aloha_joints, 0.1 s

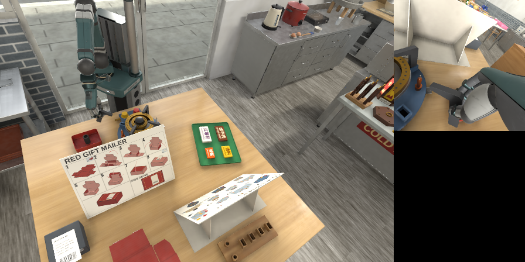R joints -37 1 118 28 23, 425 308 148, -17 17 -97, 94 32 -11, 6, tips 15 36 124, 23 57 125, 6 57 125. Torso joints 475. Base. Camera 980 984 1007, -63 -17 -76, -41 90 13
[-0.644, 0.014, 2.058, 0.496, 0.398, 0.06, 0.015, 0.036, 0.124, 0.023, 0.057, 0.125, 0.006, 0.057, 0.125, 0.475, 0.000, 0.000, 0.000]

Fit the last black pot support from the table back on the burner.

[-0.731, 0.050, 2.008, 0.560, 0.617, 0.00, 0.019, 0.062, 0.113, 0.021, 0.043, 0.120, 0.005, 0.045, 0.119, 0.475, 0.000, 0.000, 0.000]
